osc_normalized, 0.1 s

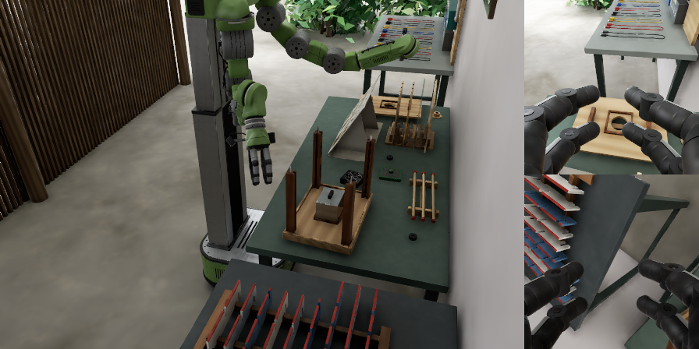R 330 -666 353, 27 -51 -82, -39 72 -57, 46, tips 18 -31 147, 18 31 147, -18 31 147, -18 -31 147. L 612 476 396, -18 90 -40, 98 17 -6, 20, tips 18 18 147, 18 -18 147, -18 -18 146, -18 18 147. Base. Camera 726 -1720 1085, -30 79 -54, 94 33 -4

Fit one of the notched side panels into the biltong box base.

[0.000, 0.000, 0.000, 0.000, 0.000, 0.000, 0.27, 0.000, 0.000, 0.000, 0.000, 0.000, 0.000, 0.000, 0.000, 0.000, 0.000, 0.000, 0.000, 0.015, -0.020, -0.077, -0.114, -0.015, -0.009, 0.67, 0.000, 0.000, 0.000, 0.000, 0.000, 0.000, 0.000, 0.000, 0.000, 0.000, 0.000, 0.000, 0.000, 0.000, 0.000]
